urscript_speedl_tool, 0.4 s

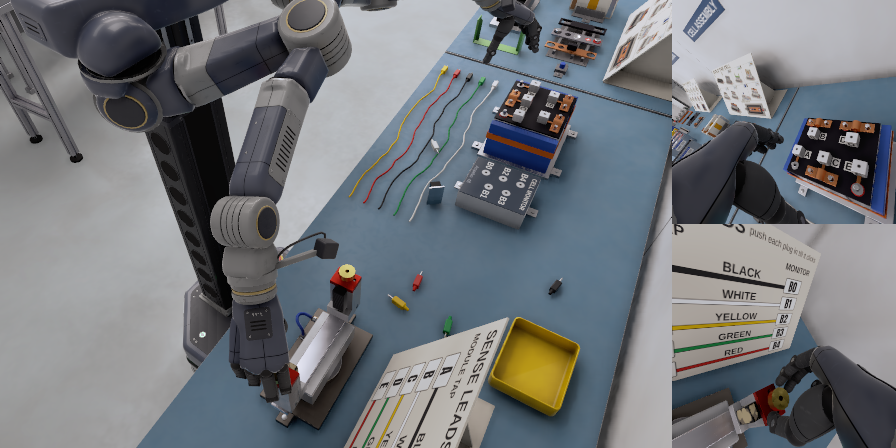R -89 727 334, 0 100 1, 13 1 -99, 32, tips 15 23 124, 23 71 125, 7 70 126, -10 40 66, -22 39 59. L 392 671 1071, 7 100 -4, -95 6 -30, 96, tips 15 12 123, 21 -106 124, 4 -106 125, -13 -107 122, -28 -104 102. Base. Camera 902, 0 76 64, 100 1 0

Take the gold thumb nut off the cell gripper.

speedl(in_tool([0.002, 0.002, -0.001, -0.02, 0.02, 1.18]), a=5) # right
rq_move(170) # right
set_thumb([0.000, 0.000, 0.000]) # right
set_index([0.000, 0.000, 0.000]) # right
set_middle([0.000, 0.000, 0.000]) # right
set_ring([0.000, 0.000, 0.000]) # right
set_little([0.000, 0.000, 0.000]) # right
speedl(in_tool([0.000, 0.000, 0.000, 0.00, 0.00, 0.00]), a=5) # left
rq_move(0) # left
set_thumb([0.000, 0.000, 0.000]) # left
set_index([0.000, 0.000, 0.000]) # left
set_middle([0.000, 0.000, 0.000]) # left
set_ring([0.000, 0.000, 0.000]) # left
set_little([0.000, 0.000, 0.000]) # left
set_base([0.000, 0.000, 0.000])
